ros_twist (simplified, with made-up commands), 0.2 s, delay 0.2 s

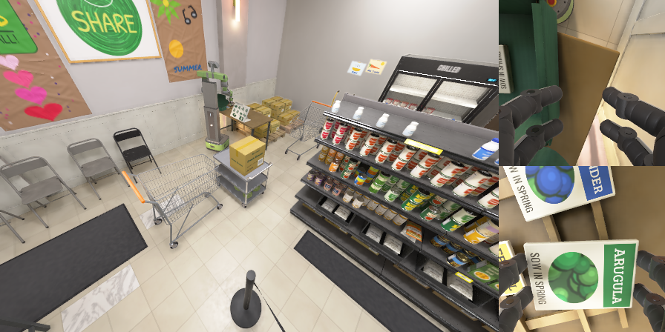R 589 -68 63, 0 0 -100, 59 80 0, 99, tips 19 -57 147, 18 58 147, -18 58 148, -18 -57 147. L 397 252 98, 0 0 -100, 12 99 0, 37, tips 18 27 146, 18 -27 146, -18 -26 146, -18 27 146. Base. Camera -2824 -1780 1438, 72 25 -64, 36 -93 5

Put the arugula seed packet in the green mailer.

right_twist: {linear: {x: -0.143, y: -0.167, z: 0.008}, angular: {x: 0.01, y: -0.01, z: 0.22}}
right_gripper: {position: 0.084}
right_thumb: {thumb_x: 0.000, thumb_y: 0.000, thumb_z: 0.000}
right_index: {index_x: 0.000, index_y: 0.000, index_z: 0.000}
right_middle: {middle_x: 0.000, middle_y: 0.000, middle_z: 0.000}
right_ring: {ring_x: 0.000, ring_y: 0.000, ring_z: 0.000}
left_twist: {linear: {x: -0.002, y: -0.004, z: 0.002}, angular: {x: 0.00, y: 0.00, z: 0.00}}
left_gripper: {position: 0.037}
left_thumb: {thumb_x: 0.000, thumb_y: 0.000, thumb_z: 0.000}
left_index: {index_x: 0.000, index_y: 0.000, index_z: 0.000}
left_middle: {middle_x: 0.000, middle_y: 0.000, middle_z: 0.000}
left_ring: {ring_x: 0.000, ring_y: 0.000, ring_z: 0.000}
cmd_vel: {linear: {x: 0.000, y: 0.000}, angular: {z: 0.00}}
